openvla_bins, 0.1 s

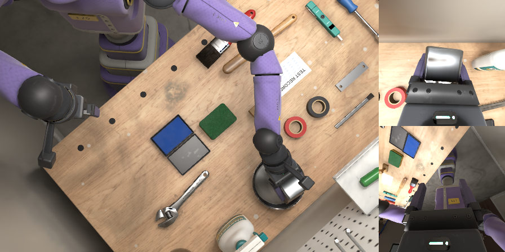R -225 -30 745, 0 8 100, -100 -7 0, 68. L 260 160 962, 45 71 54, -83 56 -4, 54. Camera 1981, 0 -8 -100

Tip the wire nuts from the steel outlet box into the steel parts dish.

128 128 128 128 128 128 255 127 126 128 116 136 128 164
